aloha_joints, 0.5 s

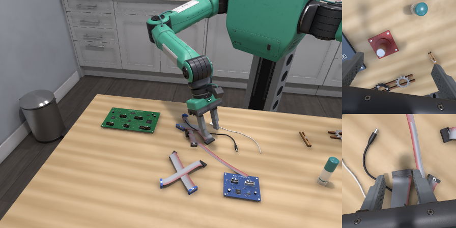R joints 82 5 -86 73 -92 69 -17, 637 150 51, 4 38 -93, 99 -12 0, 44. L joints 96 85 -81 108 95 -104 24, 464 523 188, 0 0 -100, 0 -100 0, 110. Torso joints 562. Camera 1176 503 603, -56 -56 -61, -70 71 -1
[1.670, 1.485, -1.415, 1.888, 1.659, -1.808, 0.414, 1.00, 1.431, 0.091, -1.510, 1.279, -1.608, 1.199, -0.291, 0.40, 0.562]

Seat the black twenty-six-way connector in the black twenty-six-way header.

[1.669, 1.486, -1.415, 1.888, 1.659, -1.807, 0.413, 1.00, 1.310, 0.184, -1.459, 1.354, -1.637, 0.989, -0.337, 0.40, 0.562]
